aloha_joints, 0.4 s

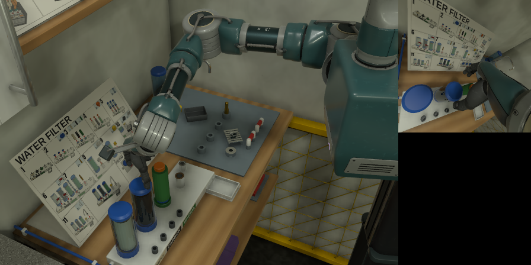R joints 88 17 -102 97 61 -104 135, 533 -13 219, -1 0 -100, 58 -81 -1, 80, tips 15 -1 124, 24 94 126, 7 95 126, -10 41 66, -22 39 59. Torso joints 852. Base. Camera 283 708 962, 10 -76 -64, -99 -12 -2
[1.532, 0.290, -1.779, 1.700, 1.061, -1.823, 2.359, 0.84, 0.015, -0.001, 0.124, 0.024, 0.094, 0.126, 0.007, 0.095, 0.126, -0.010, 0.041, 0.066, -0.022, 0.039, 0.059, 0.852, 0.000, 0.000, 0.000]

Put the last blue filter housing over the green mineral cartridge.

[1.649, 0.536, -1.888, 1.849, 1.047, -1.676, 2.229, 0.84, 0.015, -0.001, 0.124, 0.024, 0.095, 0.126, 0.007, 0.095, 0.126, -0.010, 0.041, 0.066, -0.021, 0.039, 0.059, 0.850, 0.000, 0.000, 0.000]
